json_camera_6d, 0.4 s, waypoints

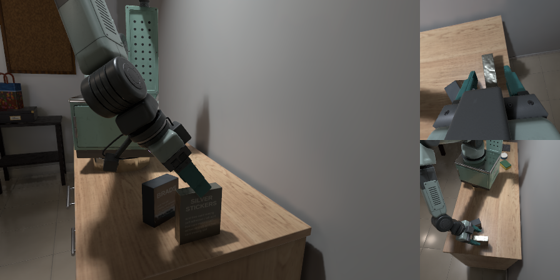R -31 79 520, 52 71 48, 46 24 -85, 62. Camera 335, 4 -97 -25
{"arm": {"position": [-0.031, 0.079, 0.520], "rotation": [0.721, -0.662, 0.203, 0.461, 0.239, -0.855], "gripper": 0.062}}

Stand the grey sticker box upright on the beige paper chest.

{"arm": {"position": [-0.014, 0.128, 0.543], "rotation": [0.723, -0.661, 0.198, 0.454, 0.240, -0.858], "gripper": 0.062}}
